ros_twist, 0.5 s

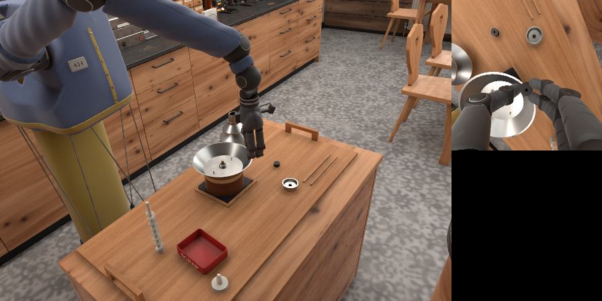R 819 39 201, 0 0 -100, 72 -69 0, 14, tips 0 -23 176, 15 14 178, -15 13 178. Base. Camera 1296 -821 863, -47 69 -55, 85 51 -8

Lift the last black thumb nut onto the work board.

twist: {linear: {x: 0.181, y: -0.065, z: -0.111}, angular: {x: 0.01, y: 0.00, z: -1.16}}
gripper: {position: 0.000}
thumb: {thumb_x: 0.000, thumb_y: 0.004, thumb_z: 0.000}
index: {index_x: 0.000, index_y: -0.002, index_z: 0.000}
middle: {middle_x: 0.000, middle_y: -0.004, middle_z: -0.001}
cmd_vel: {linear: {x: 0.000, y: 0.000}, angular: {z: 0.000}}
